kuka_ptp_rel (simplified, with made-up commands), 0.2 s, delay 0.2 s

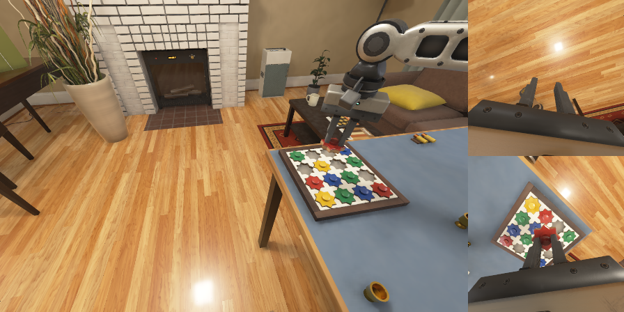R joints 125 62 -123 102 105 -86 71, 430 -330 178, 0 0 -100, 60 80 0, 20. L joints 88 77 -90 61 -89 88 40, 407 608 100, 0 0 -100, 84 -55 0, 34. Torso joints 368. Base. Camera 122 -15 448, 73 -13 -67, -18 -98 0

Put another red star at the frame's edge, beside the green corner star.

R: PTP_REL {A1 -3.98, A2 -2.49, A3 0.16, A4 -6.40, A5 -0.26, A6 2.30, A7 -3.96}
R: GRIP(0.2)
